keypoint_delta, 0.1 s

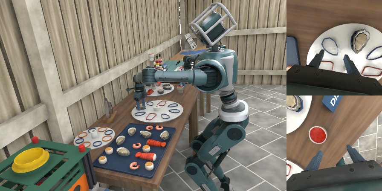R 328 576 1747, -1 100 -1, 91 2 40, 78. L -74 598 1388, 0 100 1, 47 -1 88, 63. Base. Camera 1446, -4 35 94, 99 10 0

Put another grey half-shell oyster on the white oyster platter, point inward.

R500500500 L505496447503500498496500501 B500500500
